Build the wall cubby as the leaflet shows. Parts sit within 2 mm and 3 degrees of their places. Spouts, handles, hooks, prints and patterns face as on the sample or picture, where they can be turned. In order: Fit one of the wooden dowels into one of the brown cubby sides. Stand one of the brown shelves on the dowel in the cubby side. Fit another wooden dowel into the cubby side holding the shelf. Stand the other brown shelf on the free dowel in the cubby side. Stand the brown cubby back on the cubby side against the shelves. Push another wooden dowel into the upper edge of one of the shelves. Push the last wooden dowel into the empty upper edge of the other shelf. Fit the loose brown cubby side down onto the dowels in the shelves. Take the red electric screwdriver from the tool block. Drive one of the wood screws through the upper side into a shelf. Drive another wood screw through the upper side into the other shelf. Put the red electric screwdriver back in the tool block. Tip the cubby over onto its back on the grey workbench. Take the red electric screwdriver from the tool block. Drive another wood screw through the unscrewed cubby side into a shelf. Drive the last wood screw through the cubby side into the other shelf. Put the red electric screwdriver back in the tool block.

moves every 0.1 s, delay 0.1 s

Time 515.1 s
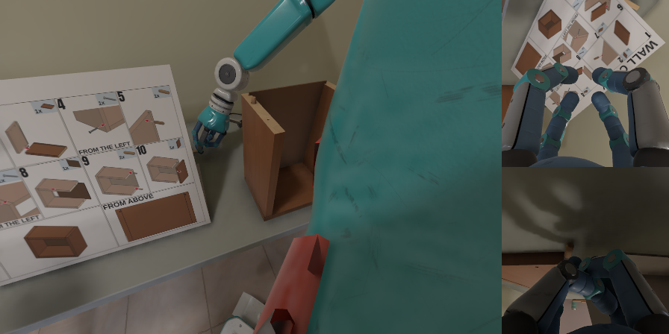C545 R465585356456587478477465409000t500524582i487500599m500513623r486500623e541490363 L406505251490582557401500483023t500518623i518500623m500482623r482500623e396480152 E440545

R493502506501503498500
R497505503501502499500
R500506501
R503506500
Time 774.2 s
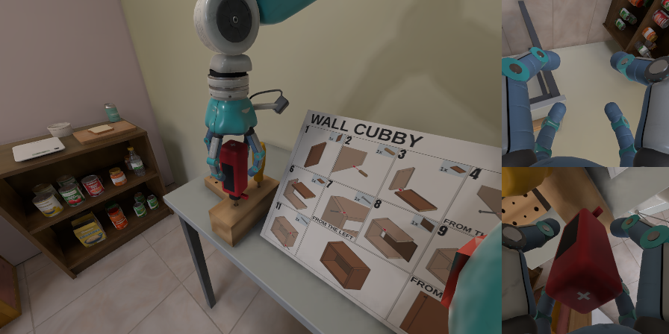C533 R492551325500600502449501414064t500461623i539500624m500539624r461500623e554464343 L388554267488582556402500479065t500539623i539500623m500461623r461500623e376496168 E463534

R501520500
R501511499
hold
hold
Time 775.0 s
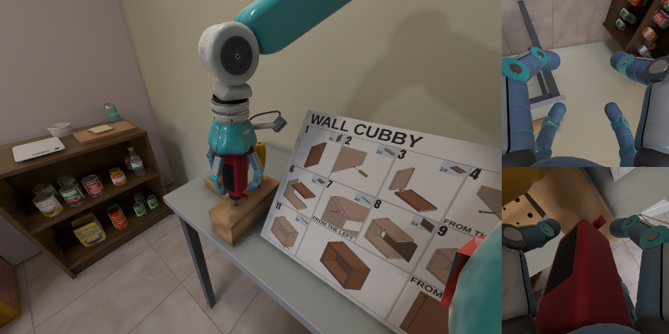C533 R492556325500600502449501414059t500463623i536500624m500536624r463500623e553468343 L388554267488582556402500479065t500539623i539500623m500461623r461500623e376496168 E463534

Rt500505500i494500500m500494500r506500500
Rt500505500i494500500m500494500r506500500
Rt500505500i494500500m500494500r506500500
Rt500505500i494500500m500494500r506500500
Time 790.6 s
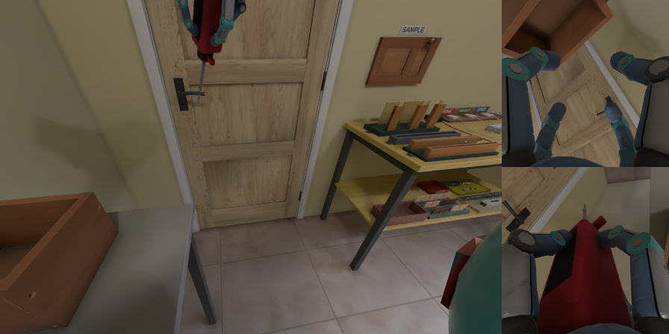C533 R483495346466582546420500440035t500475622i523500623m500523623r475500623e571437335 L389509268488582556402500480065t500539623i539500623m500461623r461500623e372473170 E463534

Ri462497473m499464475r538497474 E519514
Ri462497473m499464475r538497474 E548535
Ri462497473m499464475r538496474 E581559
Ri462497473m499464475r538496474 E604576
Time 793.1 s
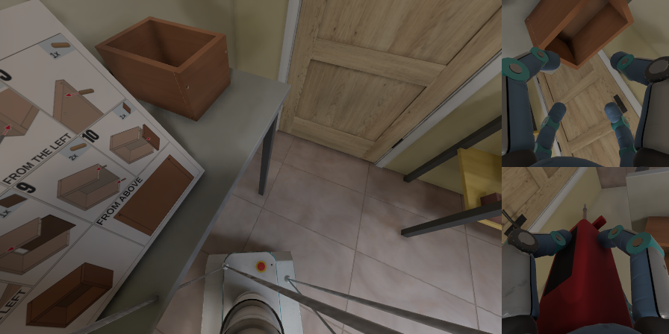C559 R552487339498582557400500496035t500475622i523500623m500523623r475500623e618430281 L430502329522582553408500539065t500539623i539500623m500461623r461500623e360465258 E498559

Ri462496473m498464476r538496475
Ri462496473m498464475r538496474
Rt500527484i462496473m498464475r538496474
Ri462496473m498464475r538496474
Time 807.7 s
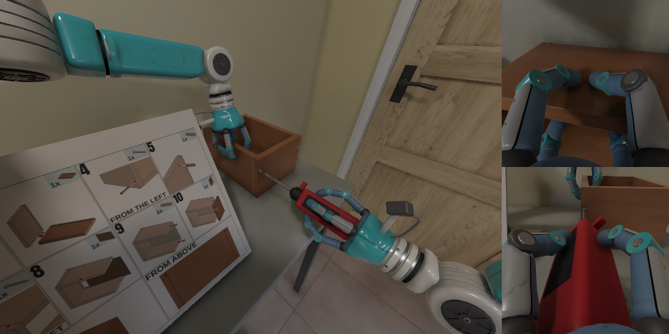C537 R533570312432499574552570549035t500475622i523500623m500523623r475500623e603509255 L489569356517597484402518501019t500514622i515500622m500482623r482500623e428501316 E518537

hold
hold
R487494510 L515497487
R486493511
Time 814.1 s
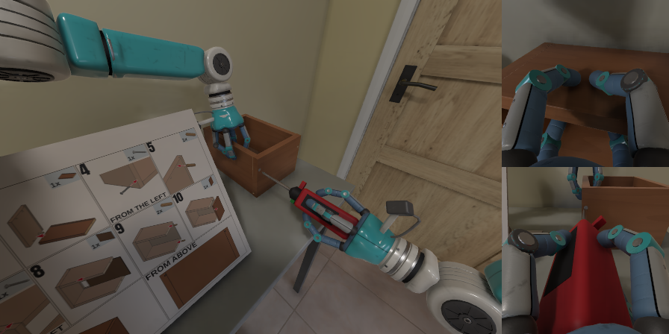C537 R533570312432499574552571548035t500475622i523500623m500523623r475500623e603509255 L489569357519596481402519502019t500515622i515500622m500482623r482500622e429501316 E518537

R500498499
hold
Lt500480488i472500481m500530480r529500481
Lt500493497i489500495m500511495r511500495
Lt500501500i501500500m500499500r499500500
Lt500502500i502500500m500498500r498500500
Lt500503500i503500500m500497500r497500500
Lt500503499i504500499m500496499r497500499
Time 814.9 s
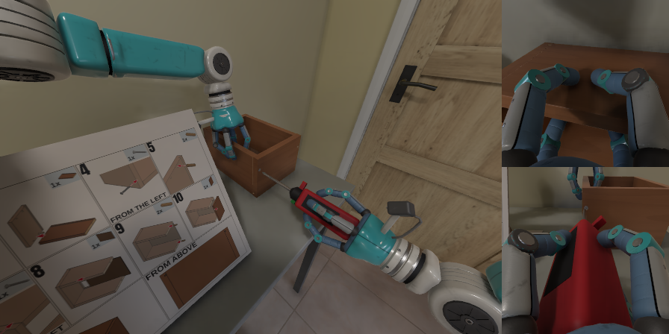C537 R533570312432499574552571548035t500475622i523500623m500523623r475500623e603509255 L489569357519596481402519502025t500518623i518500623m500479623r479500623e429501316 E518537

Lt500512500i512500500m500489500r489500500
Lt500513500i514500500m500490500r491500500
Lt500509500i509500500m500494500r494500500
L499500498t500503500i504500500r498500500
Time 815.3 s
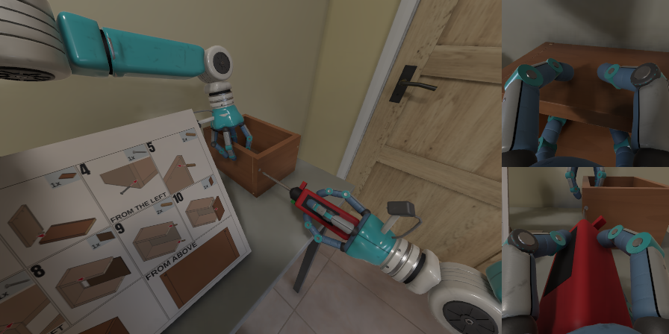C537 R533570312432499574552571548035t500475622i523500623m500523623r475500623e603509255 L489569357519596481402519502045t500529623i528500623m500471623r471500623e429501316 E518537

hold
hold
L499499499
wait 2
R508496491500502500500 L499485499
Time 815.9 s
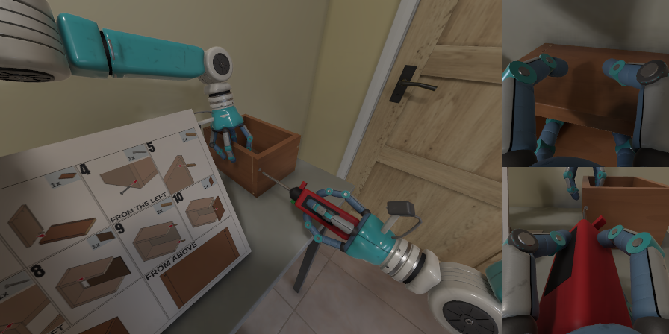C537 R533570312432499574552571548035t500475622i523500623m500523623r475500623e603509255 L489569357518596481402519502046t500530623i530500623m500470623r471500623e429501316 E518537

R515493484499504500500 L500472499
R514485487497509499500 L501464499
R507476496496514497500e517487494 L500462498501500500500
R503472501495516497500e513487497 L498460498502499499500
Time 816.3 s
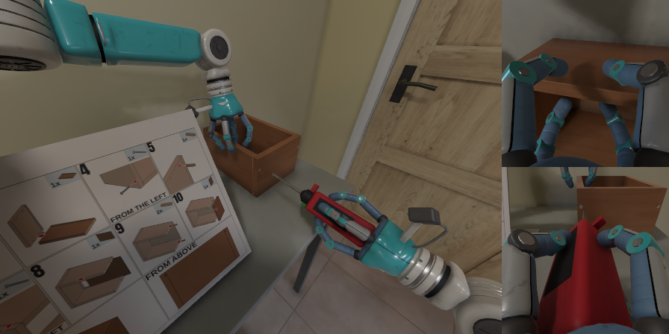C537 R538566308440502580557571541035t500475622i523500623m500523623r475500623e610505252 L489558357518596481402519502046t500530623i530500623m500470623r471500623e425496318 E518537

R502472502495516497500e509489498 L497457498503499498500
R503472501495517497500e506490500 L495451495505499498500
R504471501495517497500 L494447493508498497500
R503469501493516498500 L491446492509498496500
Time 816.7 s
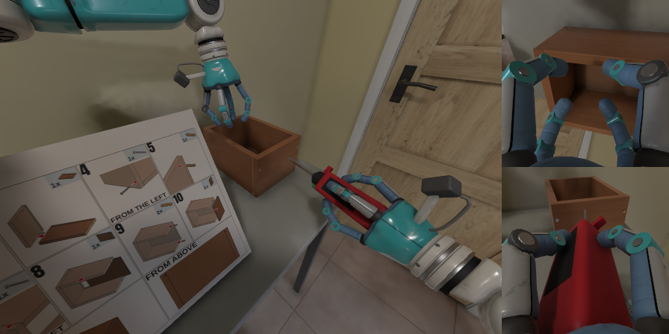C537 R540555309462512592568571519035t500475622i523500623m500523623r475500623e614501252 L487538356521597488402521502046t500530623i530500623m500470623r471500623e416487319 E518537

R503467502492516499500 L489446492510498495500e470474497
R505466503491515500500 L486447491512497495500e468476494
R506464503490514502500 L483449490514496494500e465479490
R505462503488513503500 L478457489515496494500
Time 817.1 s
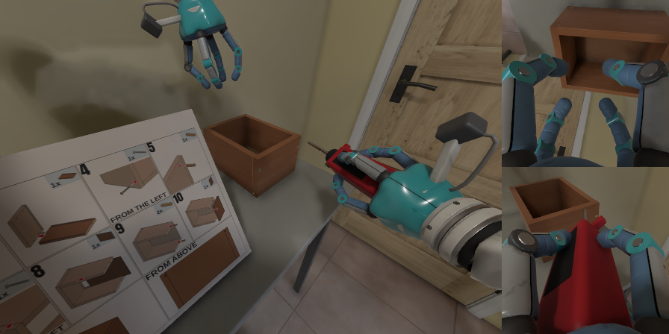C537 R543542310484524596570571494035t500475622i523500623m500523623r475500623e614493255 L482516353528596506404528502046t500530623i530500623m500470623r471500623e402477317 E518537

R505461503487512504500 L475467487516497493500
R506459503487510506500 L473484484517497493500
R507457504486507508500 L474499482516496494500
R508456504486504509500 L479507483513497495500
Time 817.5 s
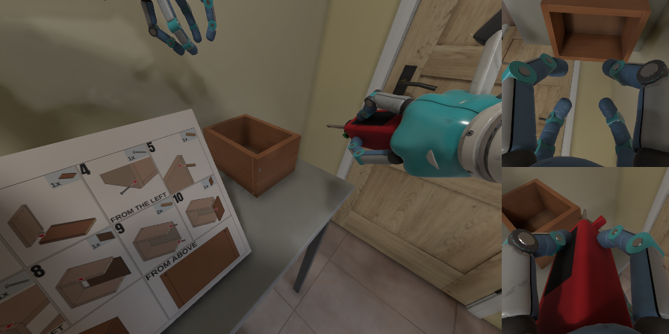C537 R545525312496542591562572469035t500475622i523500623m500523623r475500623e616478257 L472505348536588531407537504046t500530623i530500623m500470623r471500623e383473306 E518537

R508456503486502511500 L486509486509498496500
R508457503487500512500 L493506492505499498500
R508458504488498513500
R509459504489496513500 L500499499
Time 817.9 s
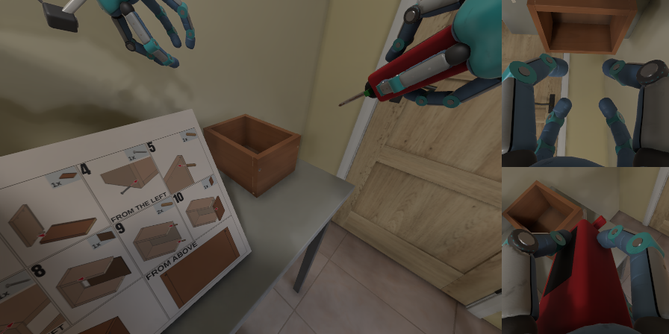C537 R549505314488560579547574452035t500475622i523500623m500523623r475500623e623460250 L466508344539582542409541506046t500530623i530500623m500470623r471500623e377473301 E518537

R509459504490494514500
R508461503492493514500
R507464502493493513500
R506471502494494510500
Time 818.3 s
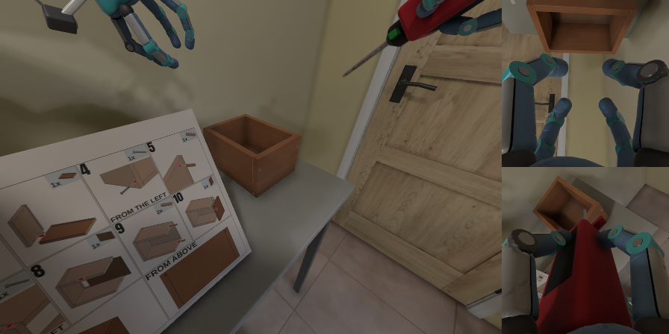C537 R552491315470564570538576447035t500475622i523500623m500523623r475500623e628449238 L466508344539582542409541506046t500530623i530500623m500470623r471500623e377473301 E518537

R504478502496496508500
R502488500
hold
R500498499500500500500
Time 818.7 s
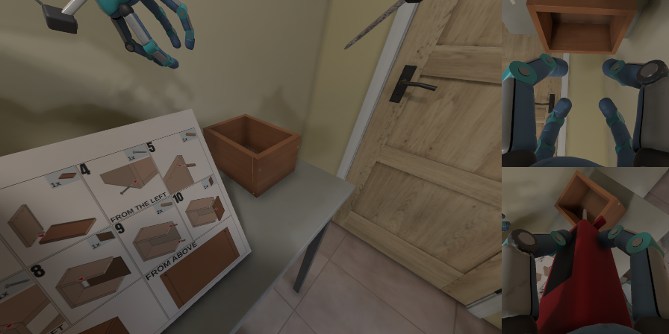C537 R553484316460564565534577445035t500475622i523500623m500523623r475500623e629447235 L467508344539582542409541506046t500530623i530500623m500470623r471500623e377473301 E518537

hold
hold
hold
B500500502
R499498498 B499500506
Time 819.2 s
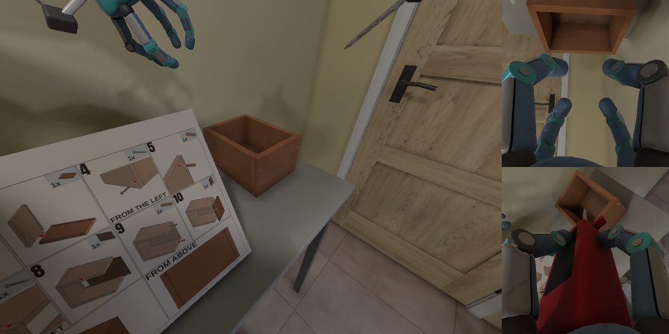C537 R553484316460564565534577445035t500475622i523500623m500523623r475500623e629447235 L467508344539582542409541506046t500530623i530500623m500470623r471500623e377473301 E518537

B498500512
B498500518
B498501522
B497501526
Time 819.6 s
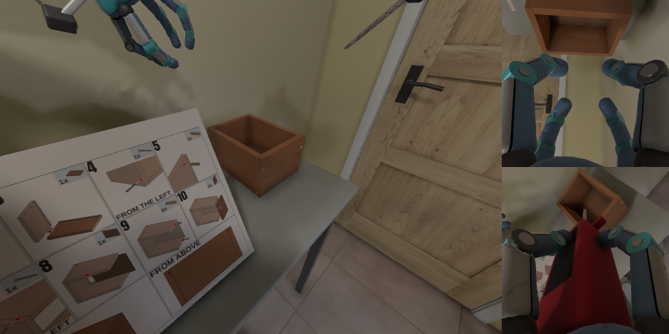C537 R553484316460564565534577445035t500475622i523500623m500523623r475500623e629447235 L466508344539582542409541506046t500530623i530500623m500470623r471500623e377473301 E518537

L499499499 B496502530
R499498499 B496503535
B495504539
B495506544
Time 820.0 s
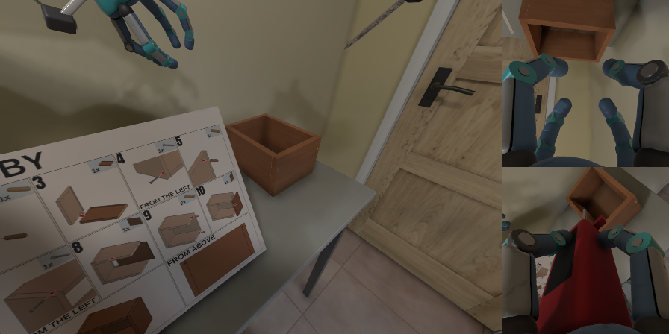C537 R553484316460564565534577445035t500475622i523500623m500523623r475500623e629447235 L466508344539582542409541506046t500530623i530500623m500470623r471500623e376473301 E518537

L499499500 B494507550
R499498500 L499499500 B494508555
L499498499 B494509562
B493511566
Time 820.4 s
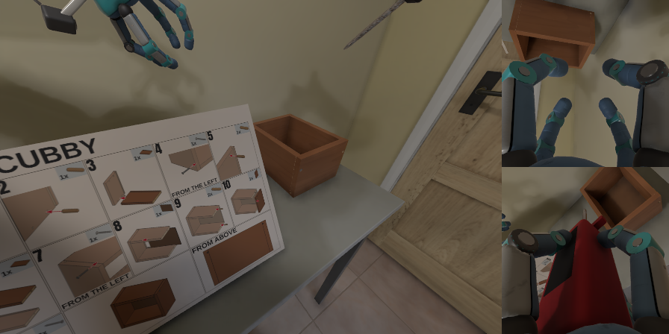C537 R552484316460564565534577445035t500475622i523500623m500523623r475500623e629447238 L466508344539582542409541506046t500530623i530500623m500470623r471500623e375473298 E518537

B493512570
B493514576
R499499500 B493515579
L499499500 B492517580
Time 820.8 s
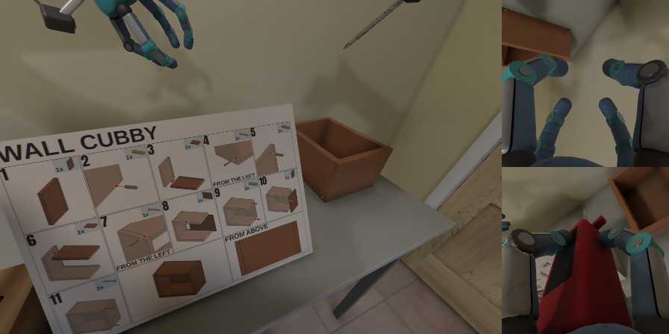C537 R552484316460564565534577445035t500475622i523500623m500523623r475500623e629447236 L466508344539582542409541506046t500530623i530500623m500470623r471500623e376473301 E518537

B491519584
B490521586
B490523592
R499498500 B490525596
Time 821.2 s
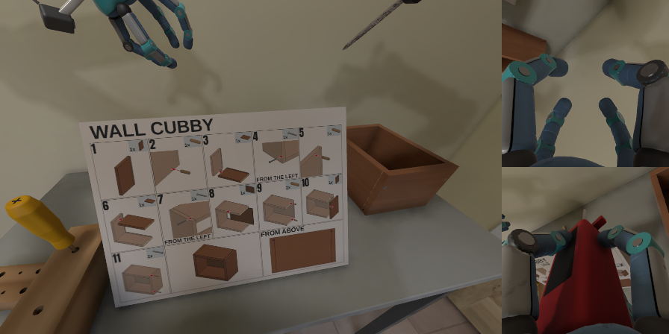C537 R552484316460564565534577445035t500475622i523500623m500523623r475500623e629447236 L466508344539582542409541506046t500530623i530500623m500470623r471500623e376473301 E518537

B489527597
L499499500 B489530597
B488532601
R499498499500499500500 B488535601
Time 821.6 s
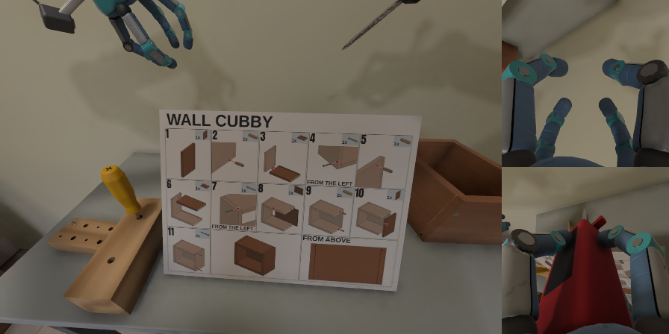C537 R552484316460564565534577445035t500475622i523500623m500523623r475500623e628447239 L465508344539582542409540506046t500530623i530500623m500470623r471500623e373473297 E518537

B488538601
B487540606
R499498500 B487543600
B487545602
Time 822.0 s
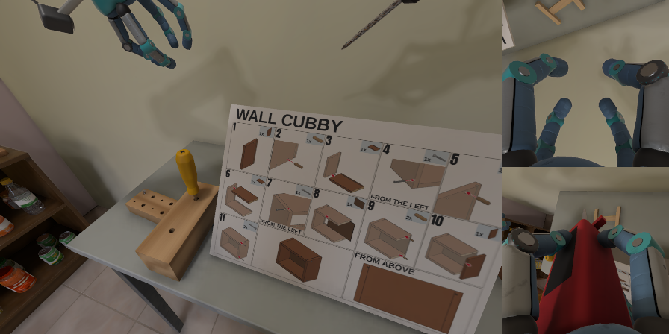C537 R552484316460564565534576445035t500475622i523500623m500523623r475500623e629447239 L466508344539582542409541506046t500530623i530500623m500470623r471500623e374473297 E518537

B487548609
B488550612
L499499500 B490552614
B492555614
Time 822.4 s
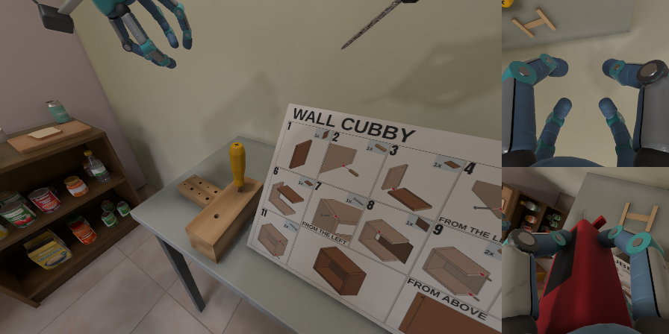C537 R552484316460564565534577445035t500475622i523500623m500523623r475500623e628447240 L465508344539582542409541506046t500530623i530500623m500470623r471500623e373473296 E518537

B495557612
B497559611
B499561598
B501564569
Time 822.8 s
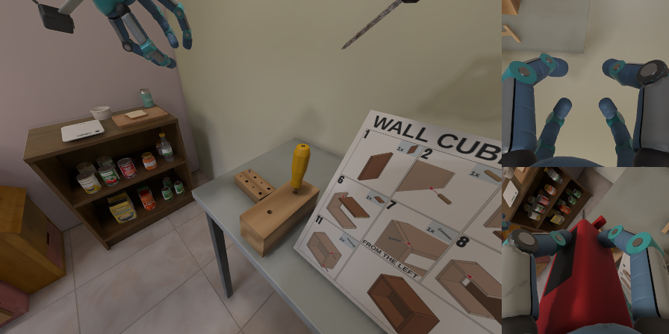C537 R552484316460564565534577446035t500475622i523500623m500523623r475500623e628447242 L465508344539582542409540506046t500530623i530500623m500470623r471500623e373473296 E518537

B500567552
L503498498 B497570550
B495571566
L497498497 B493571592
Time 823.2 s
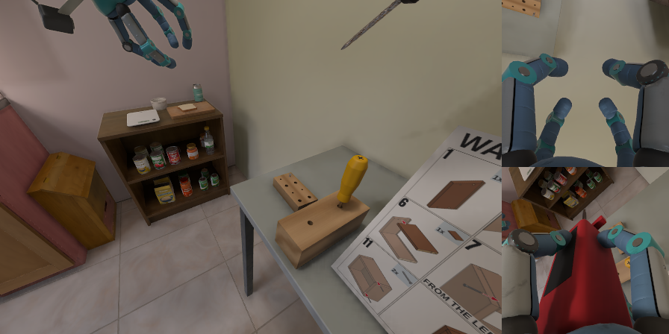C537 R553484316460564565534577445035t500475622i523500623m500523623r475500623e628447236 L466508344539582542409540506046t500530623i530500623m500470623r471500623e375473301 E518537

R495498499500500500500 B495573589
B498575565
B500576544
L504497498 B499579532
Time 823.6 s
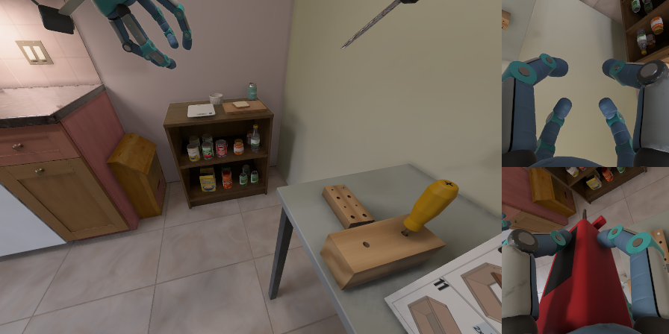C537 R552484316460565565534576445035t500475622i523500623m500523623r475500623e629447238 L465509344540582541409541506046t500530623i530500623m500470623r471500623e375473298 E518537

R501497498 L501498499 B496581529
B495582533
B492581559
R497497497 L497498497 B494582564
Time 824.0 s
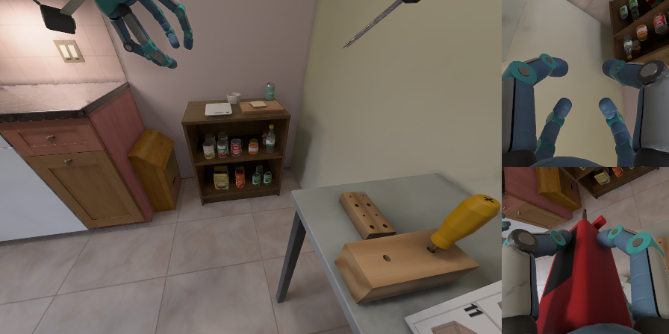C537 R552484316460564565534577445035t500475622i523500623m500523623r475500623e628447240 L466508344539582542409540506046t500530623i530500623m500470623r471500623e373473297 E518537

B497585543
B498585521
L504498499 B498586507
R503497494 B497587503
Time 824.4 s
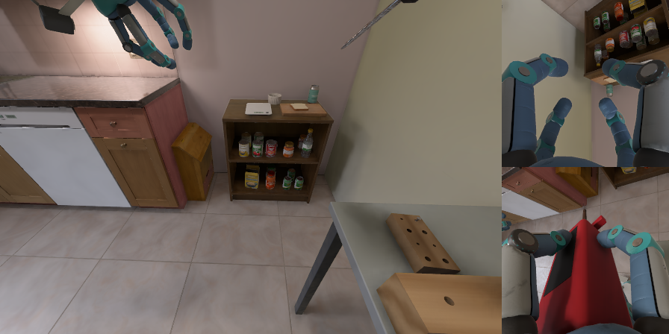C537 R552484316460564565534576445035t500475622i523500623m500523623r475500623e628447235 L466508344539582541409541506046t500530623i530500623m500470623r471500623e376473300 E518537

B496588501
B495589501
B493588518
B493587530
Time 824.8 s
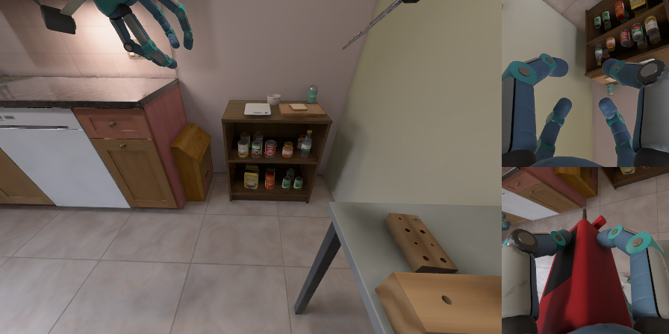C537 R552484316460564565534577445035t500475622i523500623m500523623r475500623e629447235 L466508344539582542409540506046t500530623i530500623m500470623r471500623e376473300 E518537

hold
hold
R503499502
L505497498
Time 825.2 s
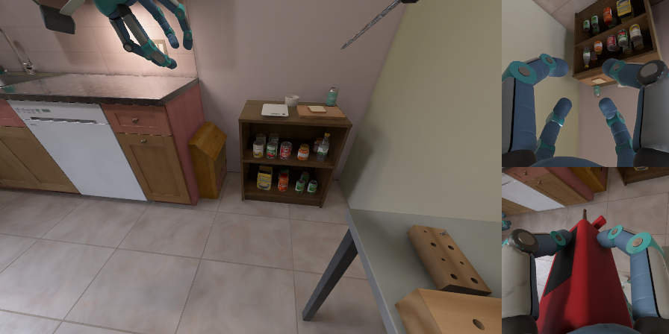C537 R552484316460565565534576445035t500475622i523500623m500523623r475500623e630447234 L466509344540582541409541506046t500530623i530500623m500470623r471500623e377473301 E518537

hold
hold
L496499500
R498499502 L498500501
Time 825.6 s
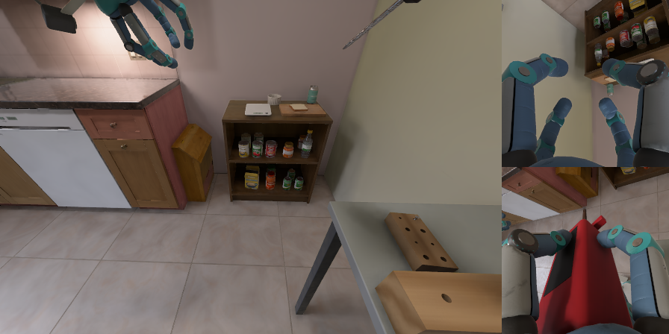C536 R552484316460564565534577445035t500475622i523500623m500523623r475500623e629447239 L466508344539582542409541506046t500530623i530500623m500470623r471500623e375473299 E518537

hold
hold
R502498498 L501498498 B498500499 E496500
E476500
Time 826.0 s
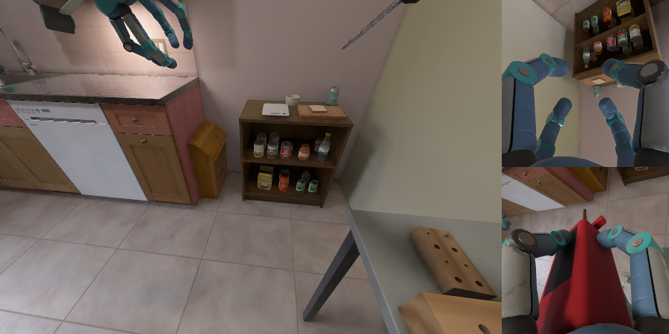C537 R552484316460565565534576445035t500475622i523500623m500523623r475500623e629447234 L466509344540582541409541506046t500530623i530500623m500470623r471500623e376473300 E518537

R492497497500498500500 L493498497500498500500 E446500
R493499505500498500500 L492500500 E411500
R497498500500499500500 L497498498 E383499
R503496494 L503496496 E366499
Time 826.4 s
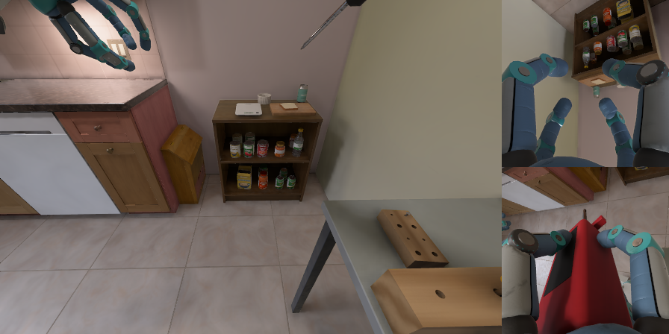C537 R528484327444564552547576456035t500475622i523500623m500523623r475500623e623447267 L437509331527582550410541482046t500530623i530500623m500470623r471500623e362472265 E504537

R505497496500501500500 L504498500501501501500 E364500
R503499500500501500500 L502500503 E376500
R501499501 E402500
L501498500 E437500
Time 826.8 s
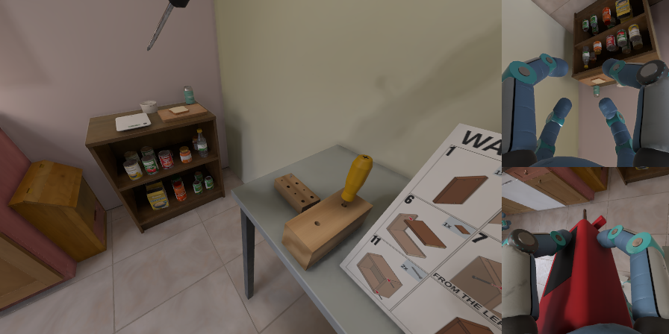C537 R473484327425564515563576487035t500475622i523500623m500523623r475500623e585448328 L394508283496582557433540438046t500530623i530500623m500470623r471500623e364473188 E472537

hold
hold
R501498500 L500499500
hold
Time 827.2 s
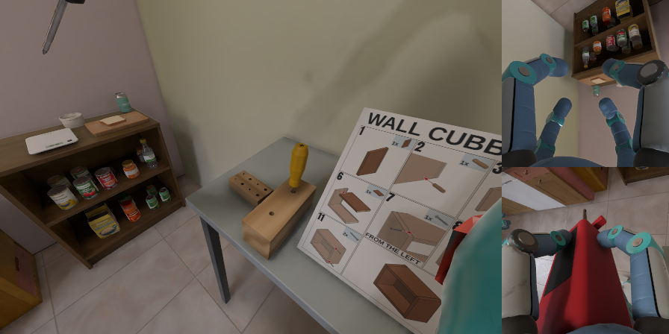C536 R458484322424564503564577498035t500475622i523500623m500523623r475500623e568447341 L387508266487582556444540428046t500530623i530500623m500470623r471500623e373473168 E462537

L501499500
hold
R502498499500501500500
R505504502499504498500
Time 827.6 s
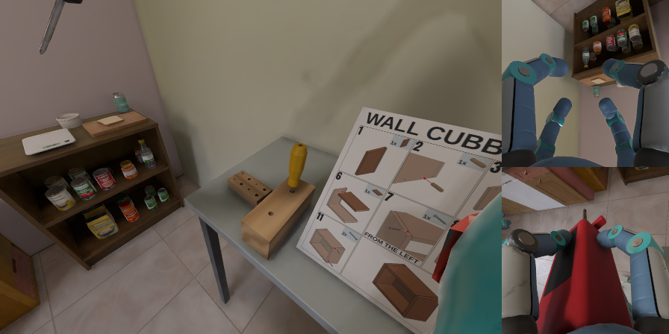C536 R459484322424564503564577497035t500475622i523500623m500523623r475500623e568448341 L387508266487582556444540428046t500530623i530500623m500470623r471500623e373473168 E462537

R509511507497507495500
R513519511495510492500
R516524514494512490500
R518526515494513489500
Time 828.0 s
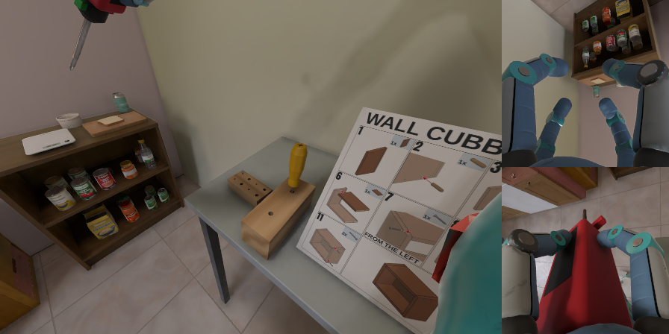C537 R464493327432573508571568483035t500475622i523500623m500523623r475500623e569449341 L387508266487582556444540428046t500530623i530500623m500470623r471500623e373473168 E462537

R518526515493514489500
R518526515493514489500
R518526515494514489500
R518527515494514488500
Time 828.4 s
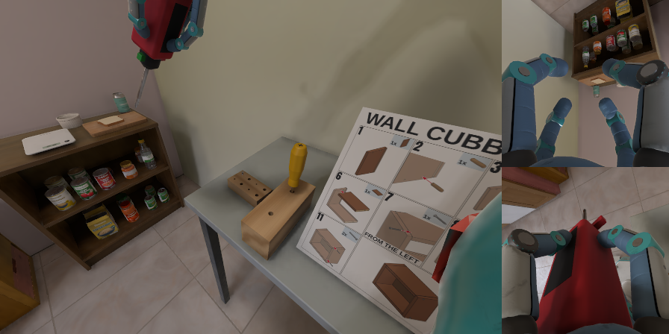C537 R471504333445583513575555464035t500475622i523500623m500523623r475500623e569451341 L387508266487582556444540428046t500530623i530500623m500470623r471500623e373473168 E462537

R518527515493514489500
R518526515493514489500
R518526515494513489500e494504501
R517526516494513489500
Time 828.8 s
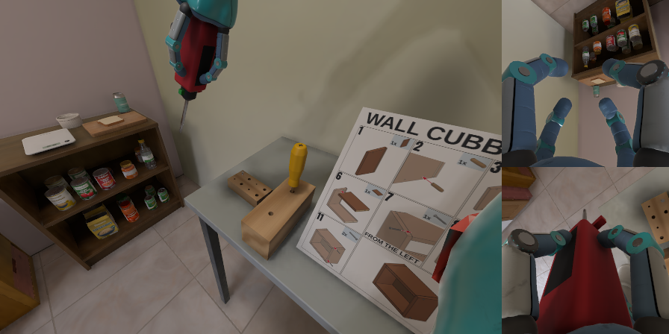C537 R480518341465593513573535441035t500475622i523500623m500523623r475500623e568454342 L387508266487582556444540428046t500530623i530500623m500470623r471500623e373473168 E462537

R517526516494514489500
R518527516494514489500
R518526516494514489500
R517526515493513489500
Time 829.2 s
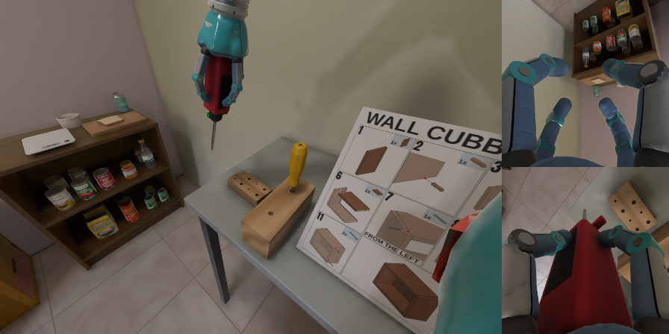C537 R487531348484598509563517424035t500475622i523500623m500523623r475500623e565459343 L387508266487582556444540428046t500530623i530500623m500470623r471500623e373473168 E462537

R516525515494513489500
R515521513495511491500
R511515509496508493500
R507507504498505496500
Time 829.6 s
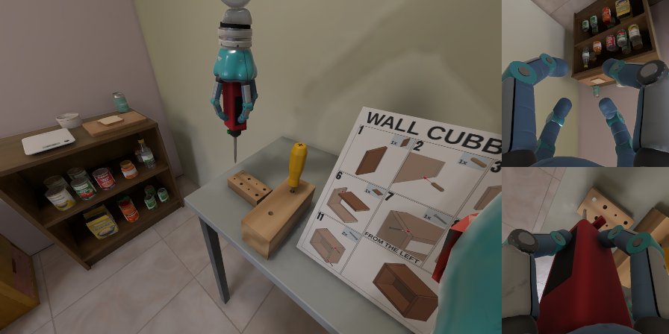C537 R493540353497600502552503415035t500475622i523500623m500523623r475500623e562464344 L387508266487582556444540428046t500530623i530500623m500470623r471500623e373473168 E462537

R502500501
hold
R499497499 L500499498
hold
